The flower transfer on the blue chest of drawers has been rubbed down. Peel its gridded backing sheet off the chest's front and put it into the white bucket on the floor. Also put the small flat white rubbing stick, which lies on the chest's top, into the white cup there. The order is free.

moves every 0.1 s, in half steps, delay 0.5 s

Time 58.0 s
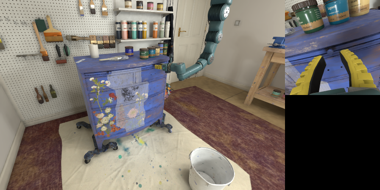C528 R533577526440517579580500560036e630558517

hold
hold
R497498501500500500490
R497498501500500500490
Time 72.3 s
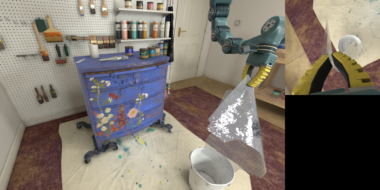C528 R615555377475594477474516595000e638526460

hold
hold
hold
hold
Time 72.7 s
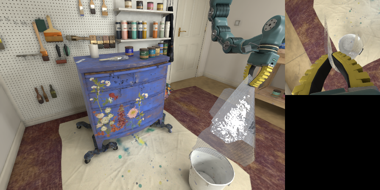C528 R615555377476594477473517595000e637526460

hold
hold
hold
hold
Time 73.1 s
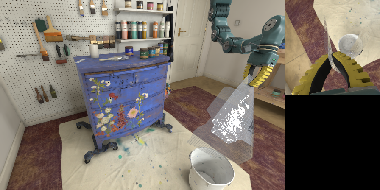C528 R615555377476594477473517595000e637526460

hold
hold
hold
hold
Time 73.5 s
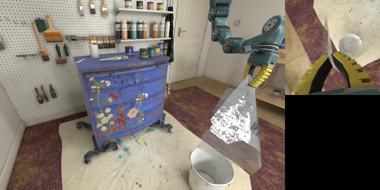C528 R615555377476594477473517595000e637526460

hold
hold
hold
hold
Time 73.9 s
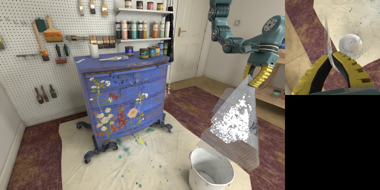C528 R615555377476594477473517595000e637526460

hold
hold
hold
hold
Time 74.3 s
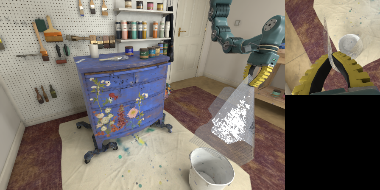C528 R615555377476594477473517595000e637526460

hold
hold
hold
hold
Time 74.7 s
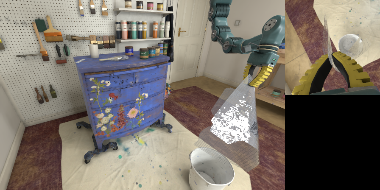C528 R615555377476594477473517595000e637526460

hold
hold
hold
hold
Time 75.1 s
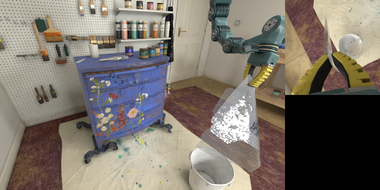C528 R615555377476594477473517595000e637526460

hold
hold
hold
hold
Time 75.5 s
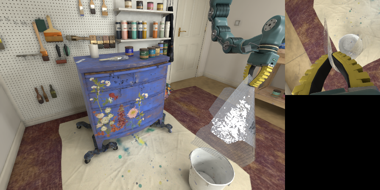C528 R615555377476594477473517595000e637526460

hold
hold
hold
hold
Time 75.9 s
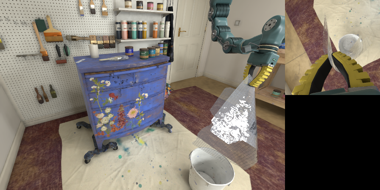C528 R615555377476594477473517595000e637526460

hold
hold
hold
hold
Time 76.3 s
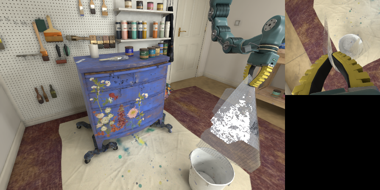C528 R615555377476594477473517595000e637526460

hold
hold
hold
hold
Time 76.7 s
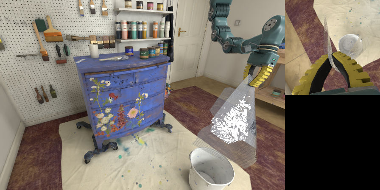C528 R615555377476594477473517595000e637526460

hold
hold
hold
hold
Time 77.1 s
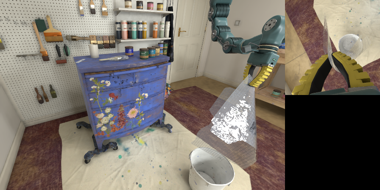C528 R615555377476594477473517595000e637526460

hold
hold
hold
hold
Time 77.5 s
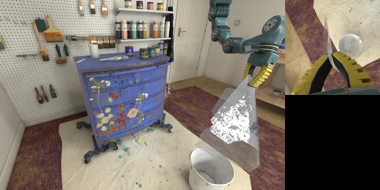C528 R615555377476594477473517595000e637526460

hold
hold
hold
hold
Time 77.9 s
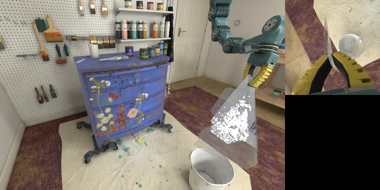C528 R615555377476594477473517595000e637526460

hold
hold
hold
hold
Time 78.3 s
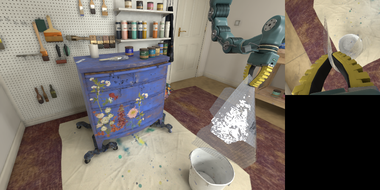C528 R615555377476594477473517595000e637526460

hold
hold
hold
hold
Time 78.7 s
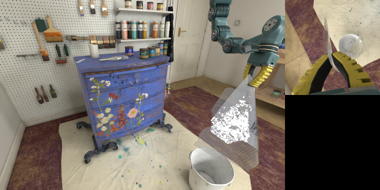C528 R615555377476594477473517595000e637526460

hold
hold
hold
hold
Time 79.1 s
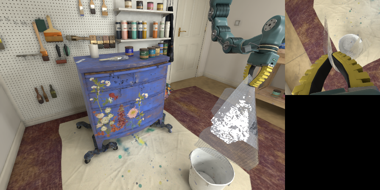C528 R615555377476594477473517595000e637526460

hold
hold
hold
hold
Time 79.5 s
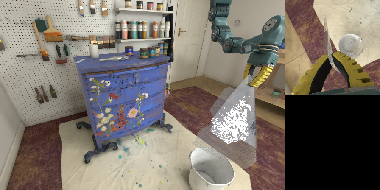C528 R615555377476594477473517595000e637526460

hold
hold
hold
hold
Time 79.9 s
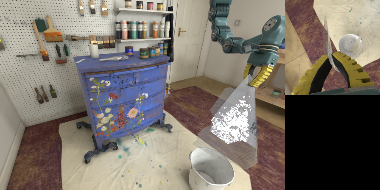C528 R615555377476594477473517595000e637526460

R503514499
R503528499
R504536500
R505534498
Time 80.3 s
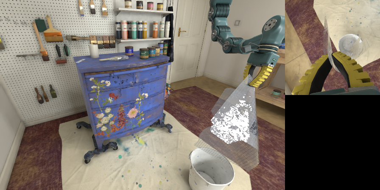C528 R615555377476594477473517595000e637526460

R506532496
R505532498
R508534497
R513534497
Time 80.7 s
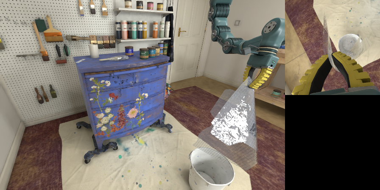C528 R615558377476594477473517595000e638527461

R516532495
R519532494
R519532494
R520530492
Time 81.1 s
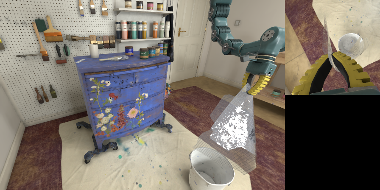C528 R617566377476594477473516595000e638529462

R519532494
R518534495
R517538497
R514544498
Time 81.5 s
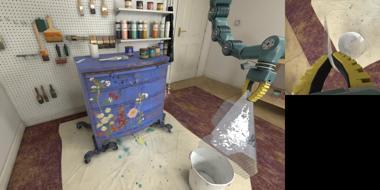C528 R620573376476594477473516595000e639530462

R509552504
R505558509
R503562513
R505562513
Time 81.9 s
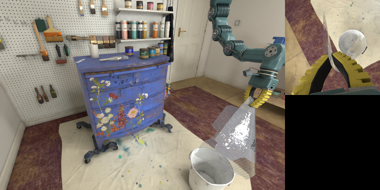C528 R624581374476594477473516595000e642530462

R504562520
R502564523
R502566532
R503566539
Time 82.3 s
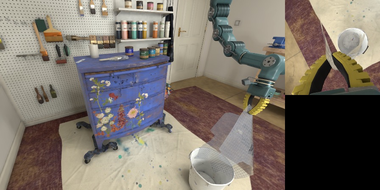C528 R626591375476594477473516595000e642531462

R501566543
R500562540
R501538525
hold
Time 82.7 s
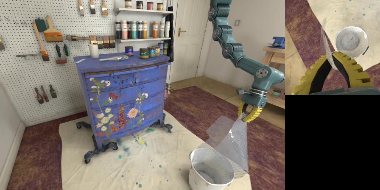C528 R627607380476594477473516595000e642536466

hold
hold
hold
hold
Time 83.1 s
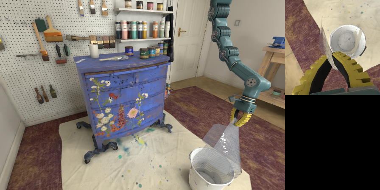C528 R627620389476594477473516595000e642542472

hold
hold
hold
hold
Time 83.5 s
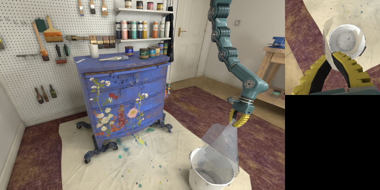C528 R627621389476594477473517595000e642542472

hold
hold
hold
hold
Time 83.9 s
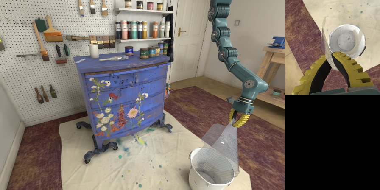C528 R627621389476594477473517595000e642542472

hold
hold
hold
hold
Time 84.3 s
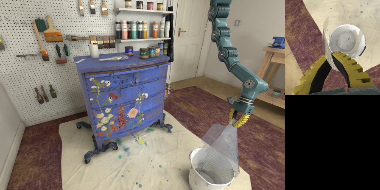C528 R627621389476594477473517595000e642542472

hold
R500502500
R500508500e500510500
R500516500e500520500
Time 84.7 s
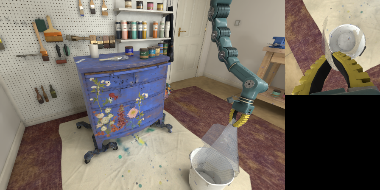C528 R627621389476594477473517595000e642542472

R500524500e500528500
R500530500e500534500
R500538500e500540500
R500546500e500544500
R500552500e502544496
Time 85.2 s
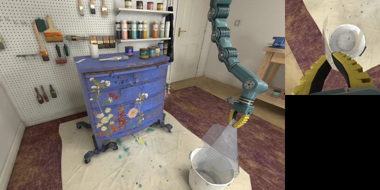C528 R627622389476594477473517595000e642542472

R500554500e500542496
R500550500e500542496
R500544500e500544500
R500540500e499544502
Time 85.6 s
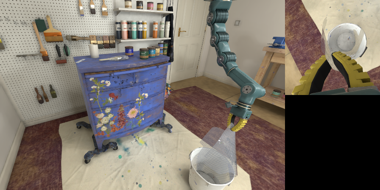C528 R627630389476594477473517595000e642549472

R500542500e500544500
R500542500e500544500
R500544500e500544500
R500544500e501544498
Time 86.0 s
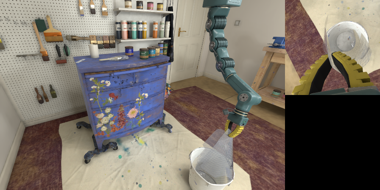C528 R627642389476594477473517595000e642561472

R500546500e501544498
R500542500e500544500
R500542500e500544500
R500544500e501544498
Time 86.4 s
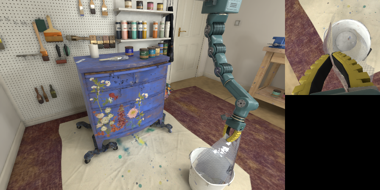C528 R627651389476594477473517595000e642571472

R500542500e500544500
R500542500e500542500
R500542500e500542500
R500542500e500544500
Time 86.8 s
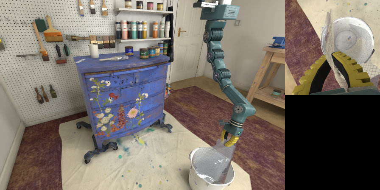C528 R627660389476594477473517595000e642578472

R498542499e500544500
R498546499e500544500
R500544500e500546500
R500542500e499546502
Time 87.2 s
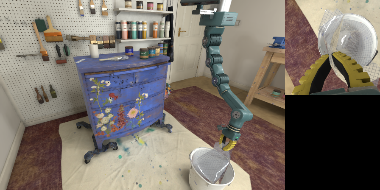C528 R627670389476594477473517595000e642589472

R500544500e500544500
R500546500e501542498
R500544500e500542500
R500540500e499544502
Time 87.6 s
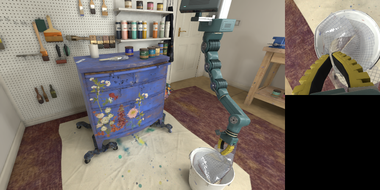C528 R627679389476594477473517595000e642597472

R500540500e499544502
R500536500e500546504
R500528500e499544506
R500520500e498528504
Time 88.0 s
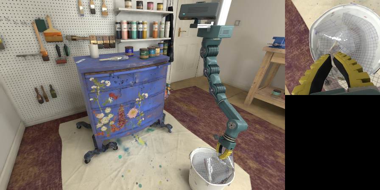C528 R627688389476594477473517595000e642606472

R500512500e500512500
hold
hold
hold
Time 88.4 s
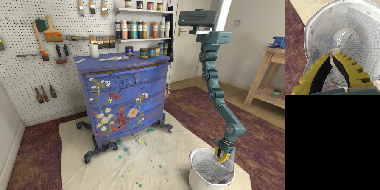C528 R627696389476594477473517595000e642616472

hold
R500500500500500500540
R500500500500500500540
R500500500500500500540
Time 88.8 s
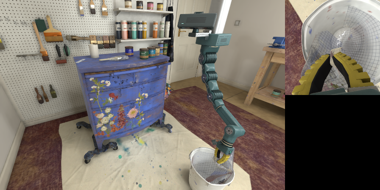C528 R627698389476594477473517595000e642620473

R500502500500500500540
R500502500500500500540
R500500500500500500532
hold
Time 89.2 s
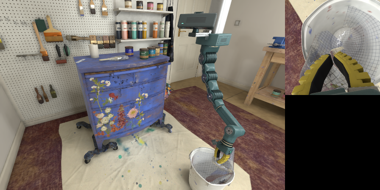C528 R627698389476594477473517595006e642620473

hold
R498500499
R487488494
R475472488
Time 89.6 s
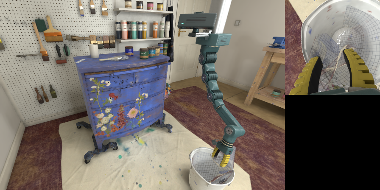C528 R627698389476594477473517595065e642620473

R468464484
R467464486
R468458484
R471448481
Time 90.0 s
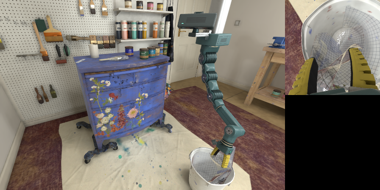C528 R627698389476594477473517595070e642620472

R477432480
R482418478
R485410477
R485408477
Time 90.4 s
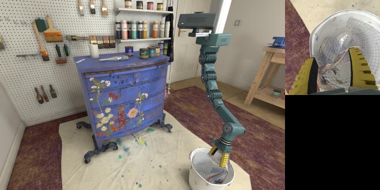C528 R620690385476594476473517595070e639619471

R486406475
R486412478
R491444487
R496480496
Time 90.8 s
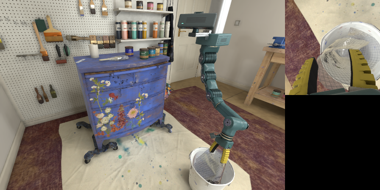C528 R615675381476594476473517595070e637616469

hold
hold
hold
hold
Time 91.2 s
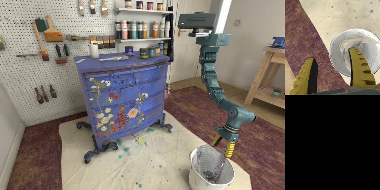C528 R612655376476594476473517595070e636610463

hold
hold
hold
hold
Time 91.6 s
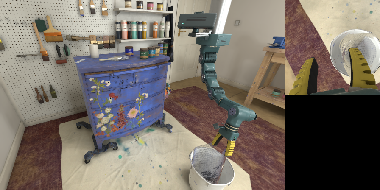C528 R612655376476594477473517595070e636609462

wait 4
R500496500
R500490500e501492498
R500482500e501482498
R501474498e500472500
R500468500e500468500
R500462500e500466500
R500456500e501464498
R500458500e501464498
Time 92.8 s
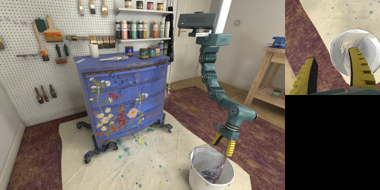C528 R612654376476594477473517595070e636609462

R500464500e500466500
R500466500e500466500
R500466500e500466500
R500468500e500466500
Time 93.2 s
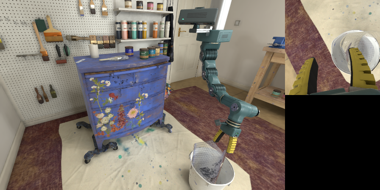C528 R612647376476594477473517595070e636602462

R500466500e500466500
R500468500e500466500
R500466500e500466500
R500466500e500466500
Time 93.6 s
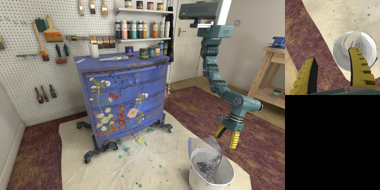C528 R612638376476594477473517595070e636594462

R500468500e500466500
R500466500e500466500
R500464500e500466500
R500466500e500466500
